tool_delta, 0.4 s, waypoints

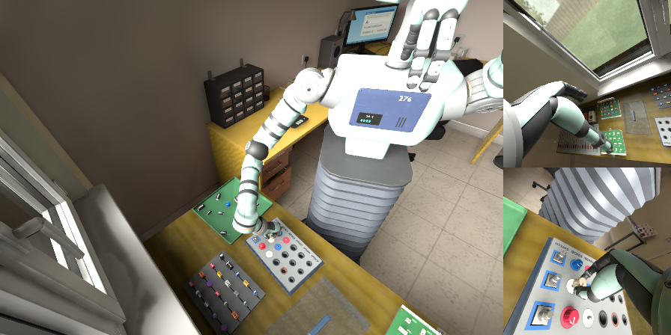R 40 827 452, 0 100 0, 98 0 22, 7, tips 13 23 105, 14 49 106, 6 37 56. L 217 135 328, 0 100 0, 30 0 95, 81, tips 13 10 103, 18 -89 104, 3 -90 105. Base. Camera 875, -3 70 71, 100 5 0

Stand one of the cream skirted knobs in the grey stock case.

R500500502500500500493t500505499i501494498m500500500 L500500500 B500500500
